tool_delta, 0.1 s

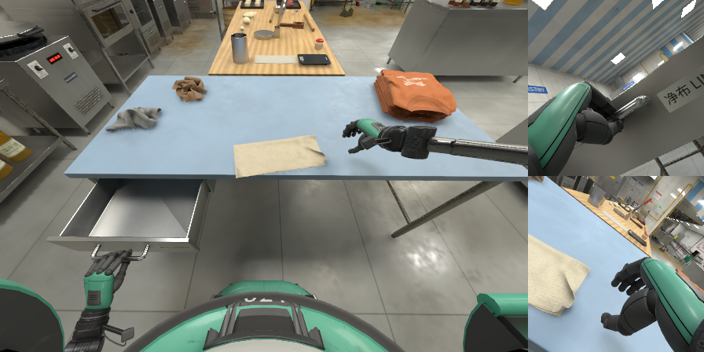R 296 420 459, -13 94 33, -13 -34 93, 45, tips 15 17 124, 21 77 125, 4 77 126, -13 77 122, -28 79 109. L -433 602 134, 2 42 91, -1 91 -42, 0, tips 15 -45 123, 19 -54 126, 4 -48 123, -13 -49 122, -29 -61 109. Base. Head 0 48. Camera 1323, 0 80 60, 100 0 0

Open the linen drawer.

R500499499500500500501t500500500i500500500m500499500r500499500l500500500 L501508484500499499500t502477488i501517493m500504498r501504498l501504499 B500500500
